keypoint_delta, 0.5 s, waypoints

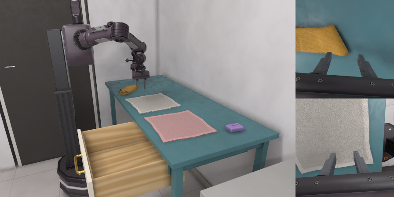R -56 456 1461, 0 100 0, -95 0 -32, 40. L -119 475 1827, -7 99 -13, 45 15 88, 60. Base. Camera 1383, -1 35 94, 100 3 0

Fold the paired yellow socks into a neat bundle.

R500500500 L470565484495499503511499496 B500500500
